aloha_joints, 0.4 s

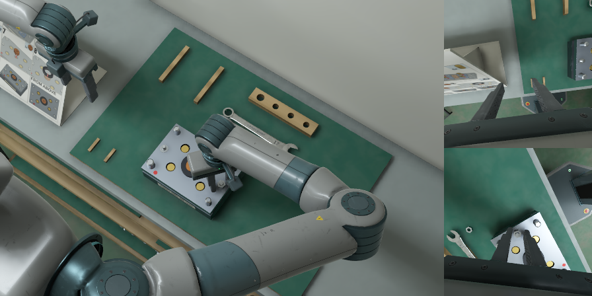R joints 75 37 -106 120 66 -75 -142, 463 -148 81, 0 0 -100, -77 64 0, 28. L joints 80 52 -98 130 -105 83 -100, 447 236 174, 0 1 -100, 0 -100 -1, 68. Torso joints 829. Base. Camera -10 -527 1658, 32 25 -92, 57 -82 -3
[1.391, 0.903, -1.703, 2.276, -1.837, 1.443, -1.744, 0.53, 1.303, 0.637, -1.845, 2.087, 1.158, -1.317, -2.486, 0.22, 0.829, 0.000, 0.000, 0.000]

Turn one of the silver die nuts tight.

[1.391, 0.904, -1.703, 2.277, -1.837, 1.443, -1.743, 0.53, 1.303, 0.637, -1.843, 2.088, 1.159, -1.321, -2.472, 0.06, 0.829, 0.000, 0.000, 0.000]
